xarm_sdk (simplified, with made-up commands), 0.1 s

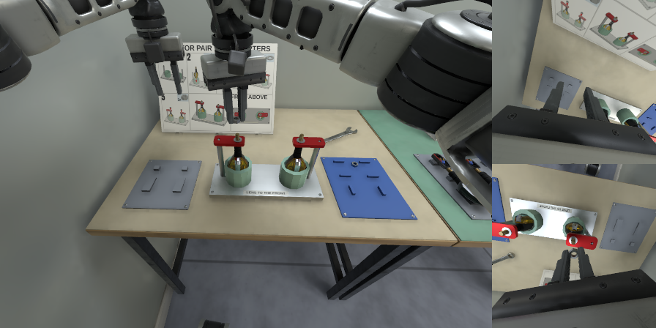R 492 89 203, 0 0 -100, -47 88 0, 16. L 586 284 212, 0 0 -100, 29 -96 0, 39. Base. Head 8 44. Camera 121 12 421, 71 10 -70, 14 -99 0
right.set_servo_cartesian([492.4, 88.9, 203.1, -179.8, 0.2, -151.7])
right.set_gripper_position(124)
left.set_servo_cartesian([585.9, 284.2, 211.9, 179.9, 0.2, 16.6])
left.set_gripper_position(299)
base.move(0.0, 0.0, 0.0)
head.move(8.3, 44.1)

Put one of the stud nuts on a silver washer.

right.set_servo_cartesian([487.8, 86.2, 186.1, -179.9, 0.1, -151.7])
right.set_gripper_position(0)
left.set_servo_cartesian([586.0, 284.0, 211.8, 179.9, 0.2, 16.6])
base.move(-0.1, 0.0, 0.0)
head.move(8.1, 44.0)
